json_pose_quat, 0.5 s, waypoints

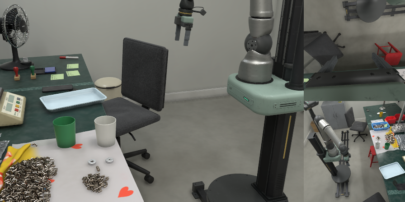R 296 -265 280, 12 0 -99, 0 100 0, 110. Base. Camera 885 1295 638, -25 -89 -38, -96 27 0
{"arm": {"position": [0.296, -0.265, 0.280], "rotation": [0.061, -0.001, 0.998, -0.002], "gripper": 0.110}, "base": [0.000, 0.000, 0.000]}

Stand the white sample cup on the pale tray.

{"arm": {"position": [0.423, -0.125, 0.248], "rotation": [0.127, 0.000, 0.992, -0.002]}}
